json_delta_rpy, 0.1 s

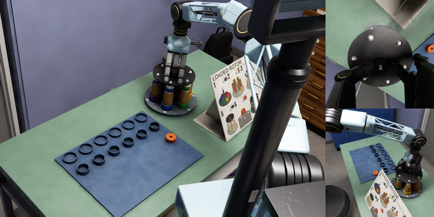R 952 -1 1045, -2 1 -100, -94 35 2, 32, tips 0 -27 175, 30 98 175, 0 28 178, -30 98 176. Camera -465 525 2007, 74 -26 -62, -25 -96 10

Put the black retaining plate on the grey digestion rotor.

{"arm": {"position": {"x": -0.1, "y": 0.0, "z": -1.1}, "grip": 0.11}}
